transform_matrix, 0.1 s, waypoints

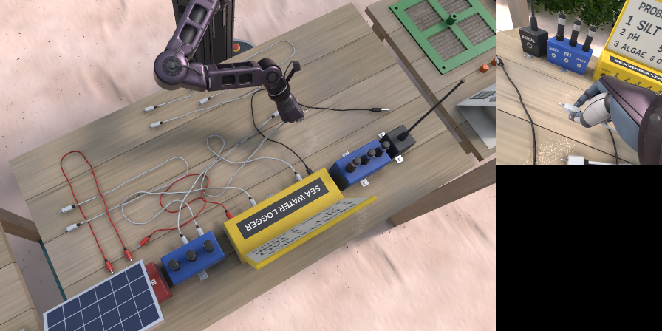R 422 -300 74, 19 33 -92, 83 -56 -3, 3, tips 13 27 105, 13 49 106, 5 37 54, -9 34 48, -18 34 43. Base. Camera 509 -885 1231, -11 30 -95, 86 51 6
matrix: 0.528 0.827 0.194 0.422 0.759 -0.562 0.330 -0.300 0.382 -0.027 -0.924 0.074; gripper: 0.003; thumb: 0.013 0.027 0.105; index: 0.013 0.049 0.106; middle: 0.005 0.037 0.054; ring: -0.009 0.034 0.048; little: -0.018 0.034 0.043
base: 0.000 0.000 0.000

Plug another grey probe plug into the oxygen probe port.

matrix: 0.757 0.610 0.235 0.445 0.533 -0.784 0.318 -0.303 0.378 -0.116 -0.918 0.081; gripper: 0.000; thumb: 0.015 0.043 0.100; index: 0.016 0.032 0.100; middle: 0.005 0.038 0.053; ring: -0.008 0.035 0.047
base: 0.000 -0.001 0.000
